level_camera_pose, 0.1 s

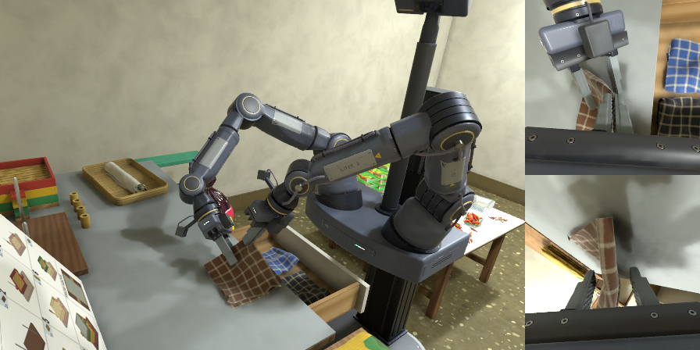R -29 569 782, 59 58 -56, 22 56 80, 46. L 4 512 792, -47 86 17, 76 31 57, 2. Base. Camera 1390, 3 39 92, 100 -7 0
R493642445559558444522556580046 L501628448453586517576531557002 B500500500

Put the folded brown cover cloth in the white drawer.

R493642445559558444522556580038 L501628448453586517576531556001
